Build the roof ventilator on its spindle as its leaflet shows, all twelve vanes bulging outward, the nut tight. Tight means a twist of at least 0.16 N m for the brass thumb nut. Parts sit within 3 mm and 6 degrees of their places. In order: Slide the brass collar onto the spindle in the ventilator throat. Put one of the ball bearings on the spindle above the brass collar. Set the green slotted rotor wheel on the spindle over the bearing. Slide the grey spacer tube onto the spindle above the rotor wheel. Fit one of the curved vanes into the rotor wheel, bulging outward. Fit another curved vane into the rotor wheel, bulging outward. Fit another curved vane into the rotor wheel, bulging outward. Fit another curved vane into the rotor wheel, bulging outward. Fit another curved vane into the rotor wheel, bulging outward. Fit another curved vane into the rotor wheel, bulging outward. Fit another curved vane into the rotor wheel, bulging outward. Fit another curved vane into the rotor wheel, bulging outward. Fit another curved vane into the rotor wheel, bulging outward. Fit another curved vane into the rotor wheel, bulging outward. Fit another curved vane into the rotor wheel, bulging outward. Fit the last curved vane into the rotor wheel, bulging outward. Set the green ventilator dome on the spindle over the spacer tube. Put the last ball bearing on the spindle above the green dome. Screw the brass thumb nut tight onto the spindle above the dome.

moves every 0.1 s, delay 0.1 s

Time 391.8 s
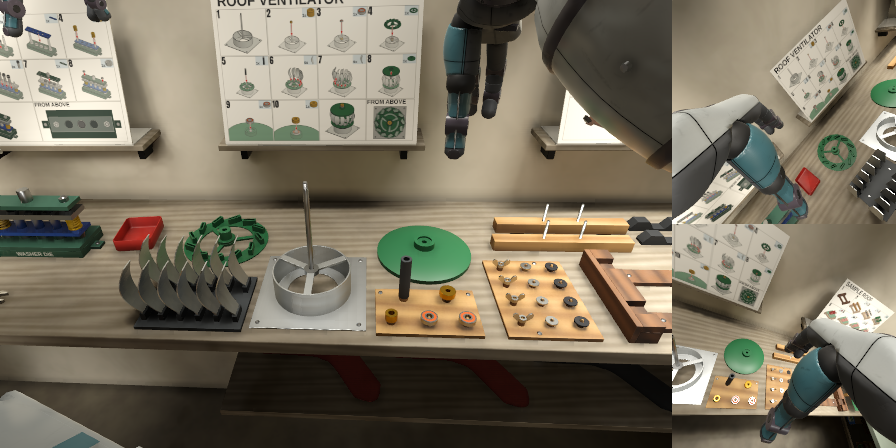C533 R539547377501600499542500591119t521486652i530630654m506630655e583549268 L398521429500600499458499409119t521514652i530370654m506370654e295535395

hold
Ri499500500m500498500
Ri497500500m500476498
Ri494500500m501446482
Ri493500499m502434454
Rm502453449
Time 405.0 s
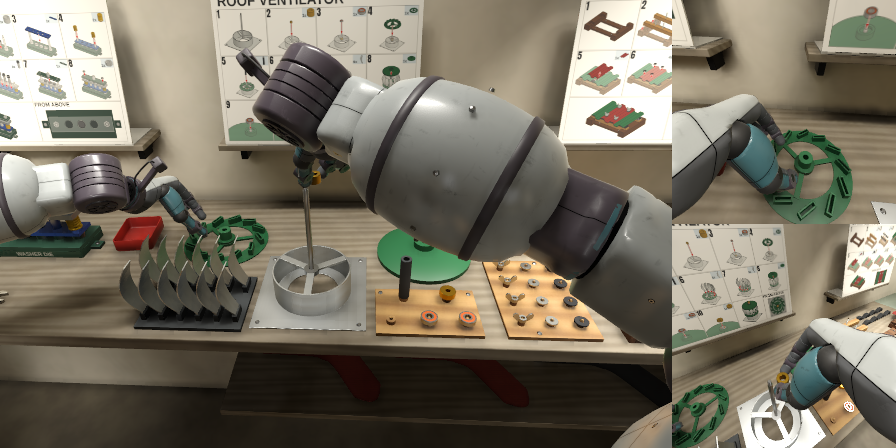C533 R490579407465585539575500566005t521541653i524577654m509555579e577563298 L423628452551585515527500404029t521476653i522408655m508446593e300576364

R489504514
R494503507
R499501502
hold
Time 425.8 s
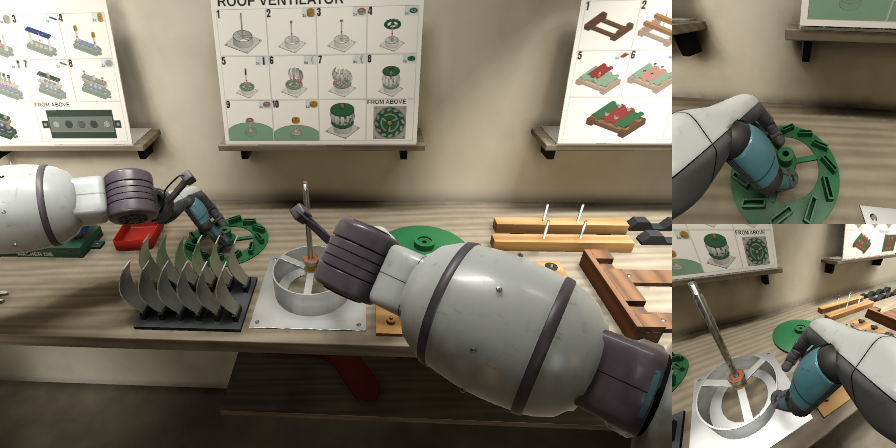C533 R505623396465584541573497568021t522529653i523587654m509554587e587582279 L433637456551585515527500404029t521476653i522408655m508446593e308580371

R553508481
R554511495499501501500m500500503e511498459
R551513509e506499474
R532516521e500503498
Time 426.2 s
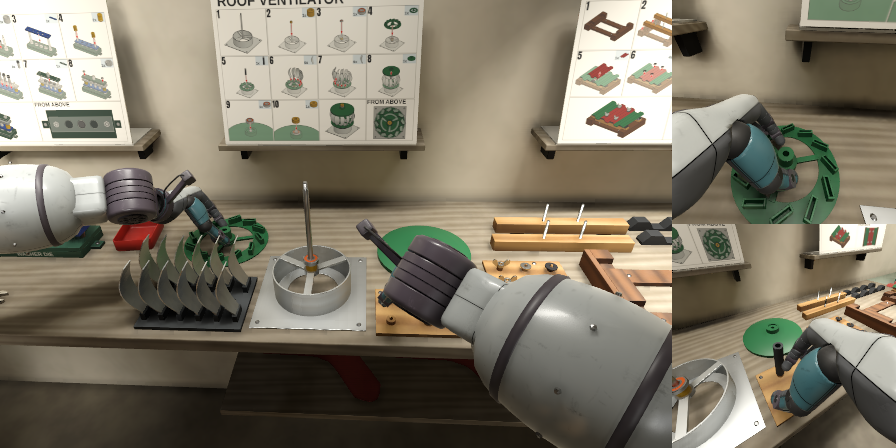C533 R526627390465585540575500567022t522528653i523588655m509554592e594581258 L433636456551585515527500404029t521476653i522408655m508446593e308580371

R510518527e496507516
R493516525
R488511519
R491506510 L500499500
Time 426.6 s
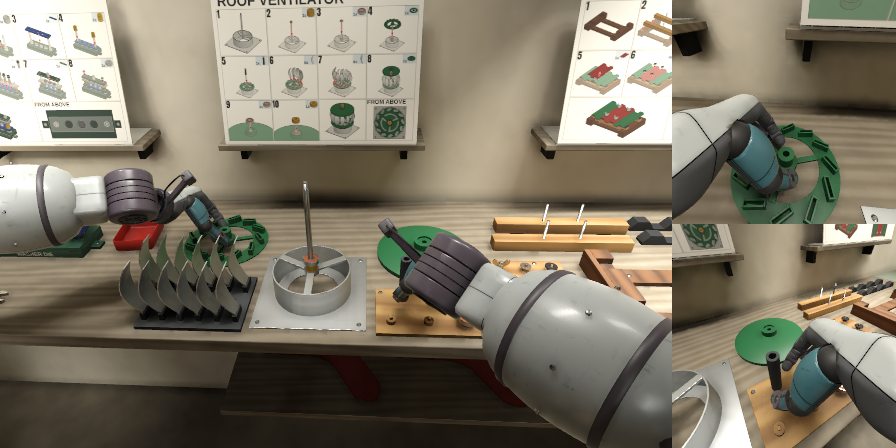C533 R530633400464585539574500567022t522528653i523588655m509554593e593583262 L433637456551585515527500404029t521476653i522408655m508446593e308580371

hold
R500500500
hold
Lt500498500i500502500
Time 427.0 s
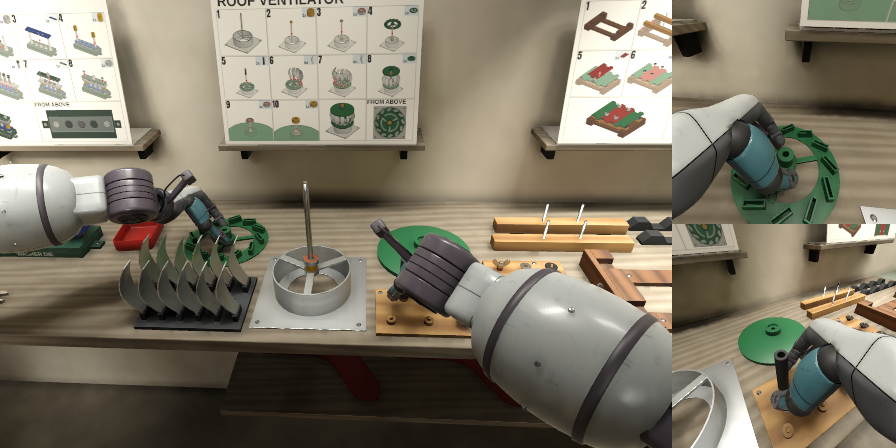C533 R529634401465585540575500567022t522528653i523588655m509554593e592584265 L433636456551585515527500404029t521476653i522408655m508446593e308580371

Lt500495500i501505500
hold
Lt500495500i500505500
Lt500496500i500505500
Lt500496500i500505500
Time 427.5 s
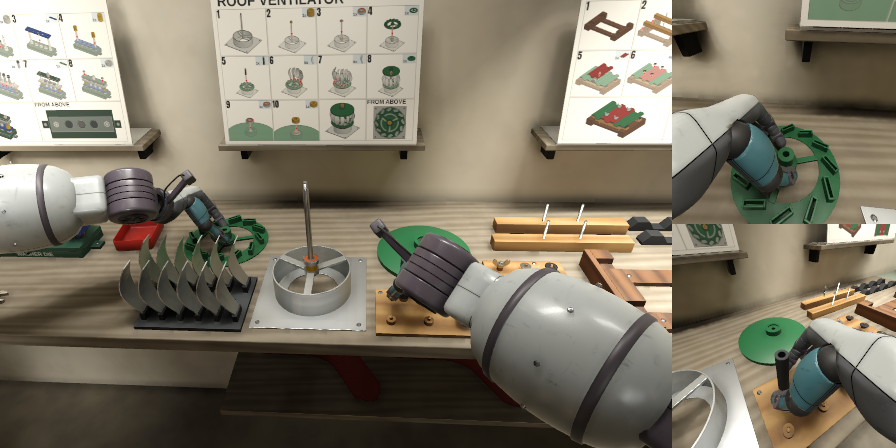C533 R529634402465585540575500567022t522528653i523588655m509554593e592584265 L433637456551585515527500404022t522472653i523413655m508446593e308580371

Lt500495500i501505500
Lt500495500i501505500
Lt500495500i501505500
Lt500495500i500505500
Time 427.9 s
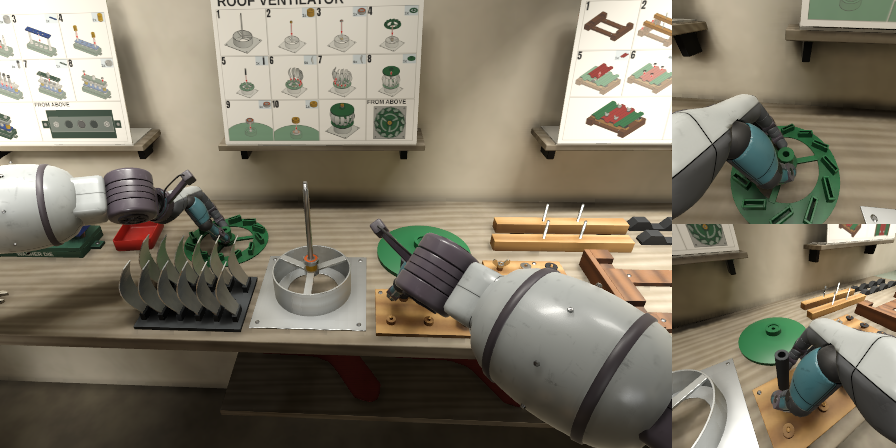C533 R529634402465585540575500567022t522528653i523588655m509554593e592584265 L433637456551585515527500404013t522466653i523419655m508446593e308580371

Lt500498500i499500500
Lt500492498i501508498m500500498
Lt501483495i503517495m500501496
Lt502477492i504523492
L500498500m500500496
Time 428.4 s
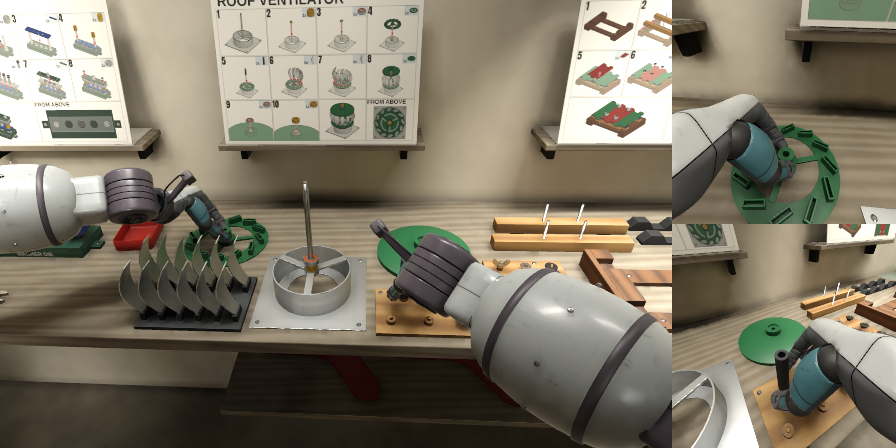C533 R529634402465585540575500567022t522528653i523588655m509554593e592584265 L433637456551585515527500404008t522462653i524422655m508446590e308580371

L500487499t502477493i504524492m500500496
L501473498500502500500m500500496e498489499
L502459495500505500500m500500496e495484497
L503451491500508500500e494482496
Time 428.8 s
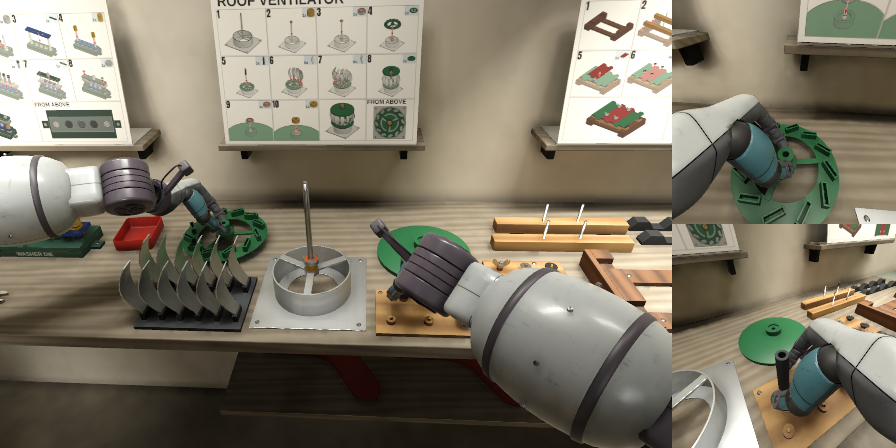C533 R529634402465585540575500567022t522528653i523588655m509554593e592584265 L433630455551585514526500403007t520462653i525422655m508446586e308579371

L503447489500509500500t505477493m500500496e493483495
L504446489500510500500e493483495
R500499500 L506446488500510500500t506477493m500500497e498484498
L509449487499511500500m500499498e500486500
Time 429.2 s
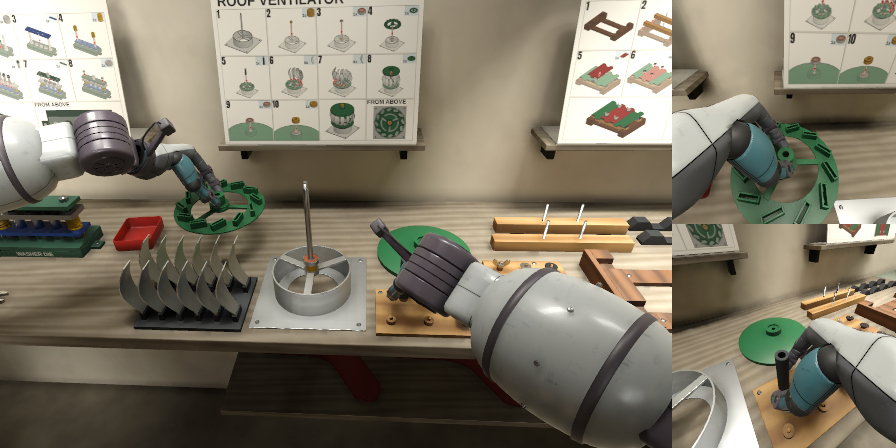C533 R529634402465585540575500567022t522528653i523588655m509554593e592584265 L435608451553585507513501401007t520462653i525422655m508446581e305571369

L512449486499512500500e503485502
L514450485500512500500m500498498e506485504
L517451483500512500500e507485505
L520455480500512500500
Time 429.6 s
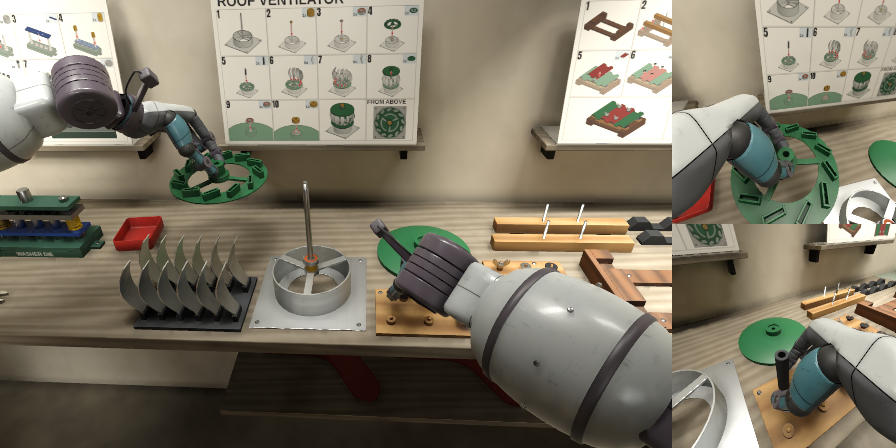C533 R529634402465585540575500567022t522528653i523588655m509554593e592584265 L440587444553585499497500400008t520462653i525422655m508444579e306565370

L525463475500513500500
L528474471500513500500
L525485474500510499500t506477493
L519493480499507499500e507495505
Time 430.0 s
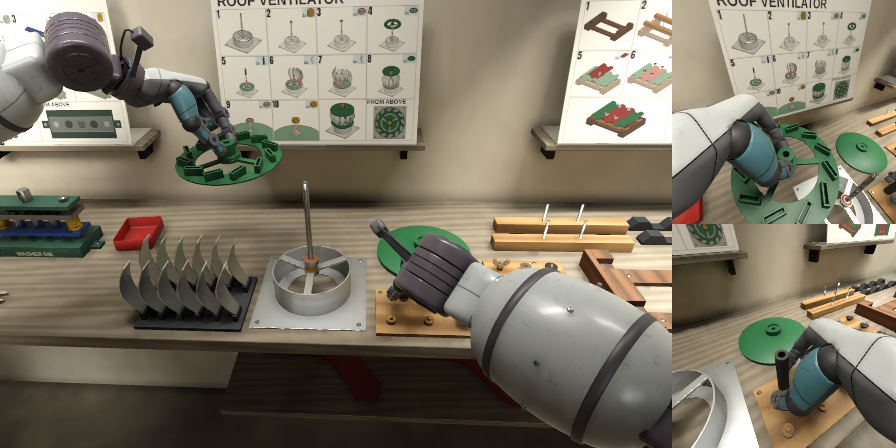C533 R529634402465585540575500567022t522528653i523588655m509554593e592584265 L450574433551585490479501402008t520462653i525422655m508444578e311561373

L510498489499504500500
hold
hold
hold
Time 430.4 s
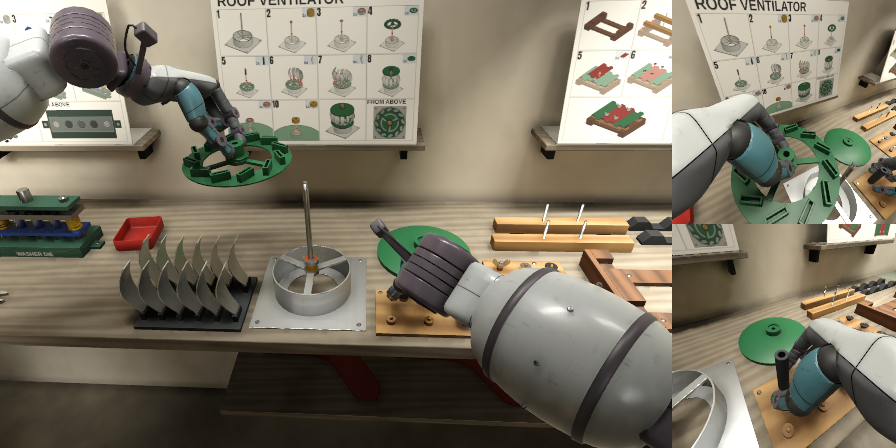C533 R529634402465585540575500567022t522528653i523588655m509554593e592584265 L454573429551585487475500403008t522462653i525422655m508444578e313559374

L512500494
L525500487
L539501480499500499500e525495516
L545501478t506477493i502523492e531493517
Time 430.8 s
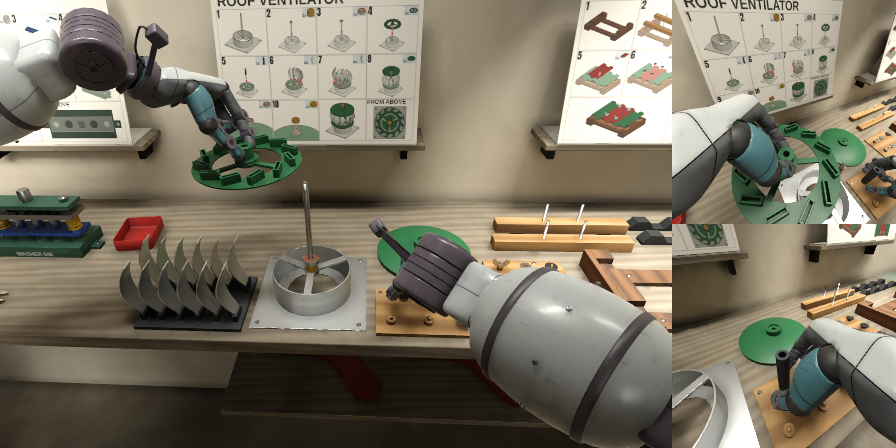C533 R529634402465585540575500567022t522528653i523588655m509554593e592584265 L460573426551585486475500403008t522462653i525422655m508444578e316559377

L548501476499500500500e535492519
L545502477e536493518
L537502481499500500500e530494514
L527502486e522497510
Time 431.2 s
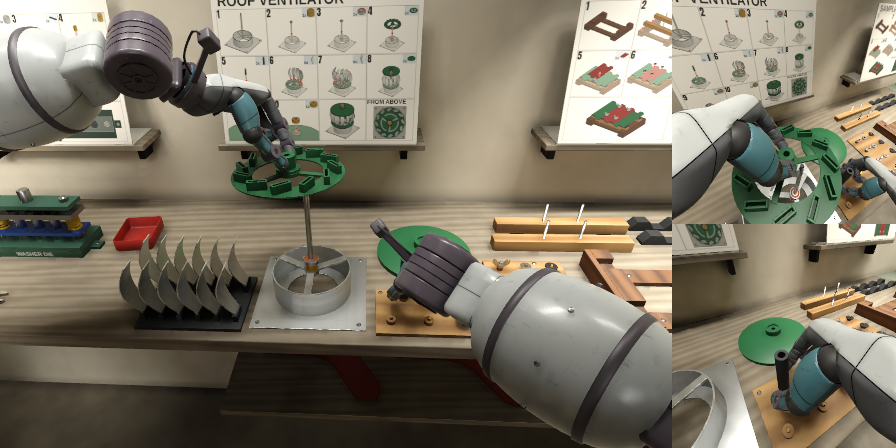C533 R529634402465585540575500567022t522528653i523588655m509554593e592585265 L479574416551584485475498403009t524462653i523422655m508444578e330556384

L513501493e512499505
Le502500501
hold
L500499500
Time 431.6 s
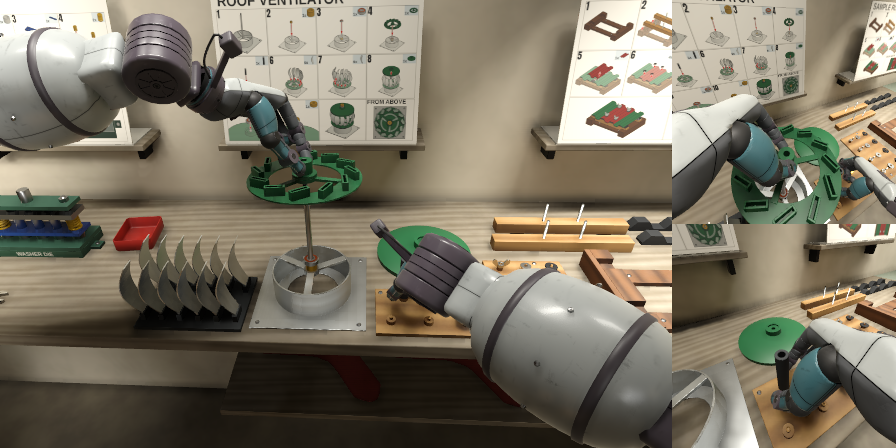C533 R529634402465585540575500567022t522528653i523588655m509554593e592584265 L484575414551584485475498403009t524462653i523422655m508444578e336555387

Lt502476492
L500501500502500499500
L499503500503500499500
L498504500503500500500
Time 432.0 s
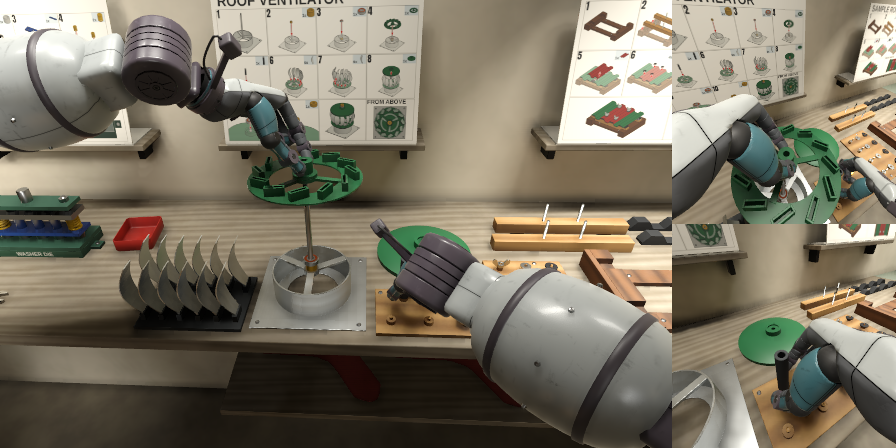C533 R529634402465585540575500567022t522528653i523588655m509554593e592584265 L484575414552584486475499403009t523462653i523422655m508444578e336556386

L499504500
L500505500
L500506500
L500505500
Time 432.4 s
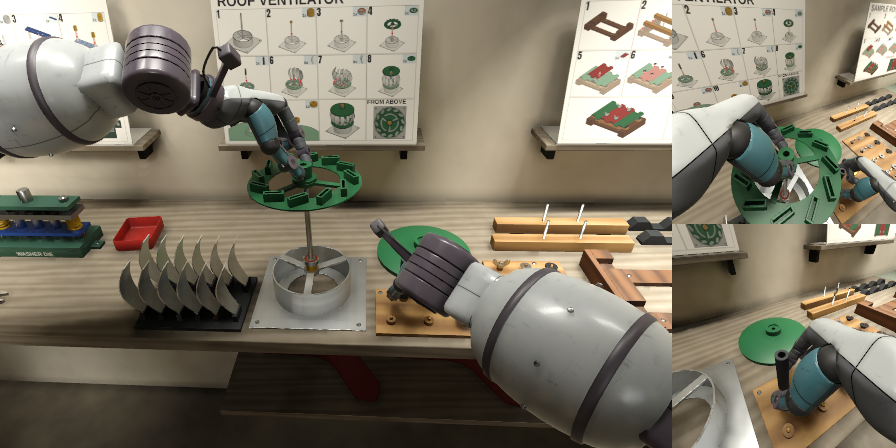C533 R529634402465585540575500567022t522528653i523588655m509554593e592584265 L484577414552585488475501403009t523462653i523422655m508444578e335557386

L500505500
L500505500
L500506500
L500505500
